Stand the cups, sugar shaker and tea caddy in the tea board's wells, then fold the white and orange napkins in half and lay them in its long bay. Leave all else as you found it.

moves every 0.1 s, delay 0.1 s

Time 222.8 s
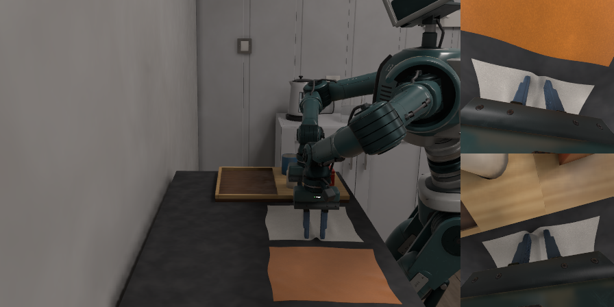C514 R557633610501600499600499496022e573558680 L554632554501600499400501504025e570546488

R500503501500500500490 L501503499500500500490
R500503501500500500491 L501503500500500499490
R500503501500500500495 L500503500500500499494
R500504501 L500503499500500500495
R500504501
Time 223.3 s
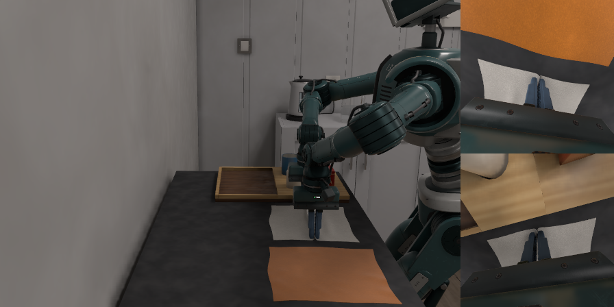C514 R557632610500600499600500496005e573558681 L555632555501600500400501504002e570546488

hold
R500503501501501499500
R500504501501501499490
hold
R501504501
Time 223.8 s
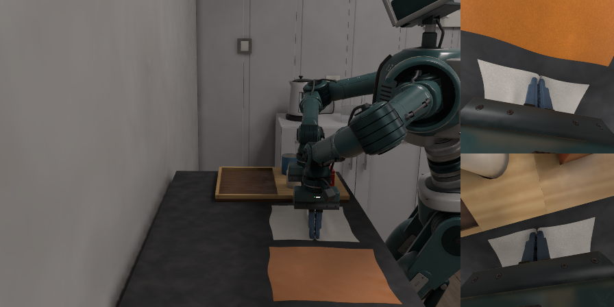C514 R557632609500600499600500495003e572558680 L555632554500600500400500504002e570546488

R501503501
hold
R501504501
hold
hold
hold
hold
hold
hold
hold
hold
R501503501
hold
R501504501
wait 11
L500503499
hold
R501503501
hold
R501504501
hold
hold
hold
hold
hold
R499489501 L498488499
R497473502 L496472500
R495461502 L495460500
R494455501 L494455500
